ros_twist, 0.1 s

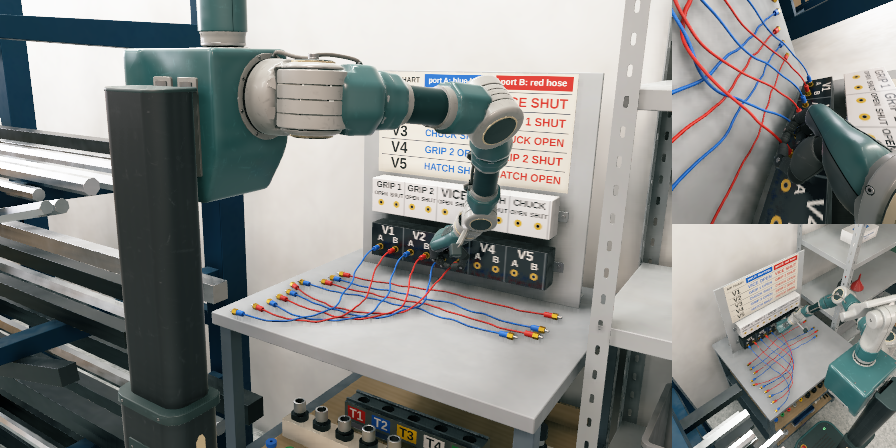R 677 -107 70, 52 -1 -85, 2 100 0, 0, tips 19 39 107, 20 52 108, 7 45 63, -10 43 55, -22 42 50. Base. Camera -651 -737 562, 78 57 -26, 59 -81 0

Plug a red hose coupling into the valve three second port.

twist: {linear: {x: 0.016, y: -0.001, z: 0.001}, angular: {x: 0.00, y: 0.00, z: 0.00}}
gripper: {position: 0.000}
thumb: {thumb_x: 0.000, thumb_y: 0.000, thumb_z: 0.000}
index: {index_x: 0.000, index_y: 0.000, index_z: 0.000}
middle: {middle_x: 0.000, middle_y: 0.000, middle_z: 0.000}
ring: {ring_x: 0.000, ring_y: 0.000, ring_z: 0.000}
little: {little_x: 0.000, little_y: 0.000, little_z: 0.000}
cmd_vel: {linear: {x: 0.000, y: 0.000}, angular: {z: 0.00}}
